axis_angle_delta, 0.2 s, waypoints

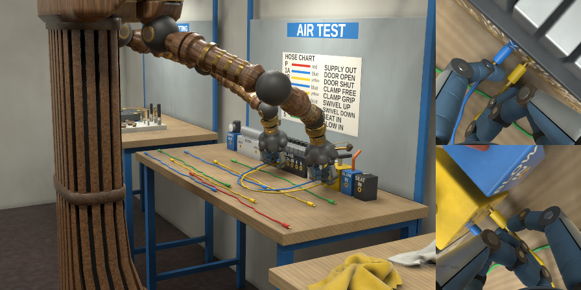R 720 -346 40, 34 11 -93, -94 4 -34, 0, tips 0 35 115, 11 -1 170, 0 -7 140, -12 -1 171. L 718 7 39, 35 29 -89, 94 -10 33, 0, tips 0 -35 115, 20 0 174, 0 7 139, -25 -1 176. Base. Camera -644 -2087 628, 45 87 -20, 89 -46 0

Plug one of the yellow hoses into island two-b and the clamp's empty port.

right position: -0.2 0.0 0.4; rotation: 0.09 -1.00 0.00 2.9; thumb: 0.0 0.0 0.5; index: 1.1 0.1 0.7; middle: 0.0 -0.8 -1.1; ring: -1.0 0.1 0.7
left position: -0.2 -0.1 0.4; rotation: 0.19 -0.96 -0.20 2.5; thumb: 0.0 0.0 0.7; index: -0.3 0.0 0.2; middle: 0.0 0.8 -1.1; ring: 0.2 0.1 0.2
base: 0.0 0.0 0.0
